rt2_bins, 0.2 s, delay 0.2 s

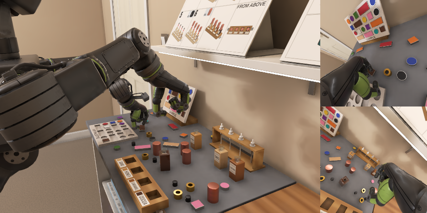R 411 -309 212, 0 1 -100, 100 2 0, 18, tips 17 24 106, 17 70 108, 6 43 74, -10 40 66, -21 39 60. L 444 62 33, 0 -1 -100, -79 -62 1, 18, tips 17 -24 106, 17 -70 108, 6 -43 74, -10 -40 66, -22 -39 59. Base. Camera 126 -876 448, 38 87 -31, 91 -42 -4

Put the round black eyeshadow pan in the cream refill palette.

0 128 128 128 128 128 128 208 128 128 128 128 128 128 128 128 128 128 128 128 128 128 128 133 110 123 129 128 118 207 128 128 128 128 128 128 128 128 128 128 128 128 128 128 128 128 128 128
